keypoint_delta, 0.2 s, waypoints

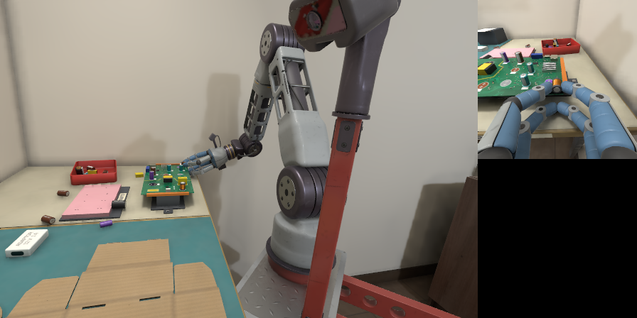R -165 295 908, -90 37 -24, -26 0 97, 11, tips 18 -14 147, 18 13 147, -18 6 144, -18 -7 144. Base. Camera 1129, 2 26 96, 100 -8 0

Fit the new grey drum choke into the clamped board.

R499498501499502509505502488t500508497i500489495m500497499r500504499 B500500500
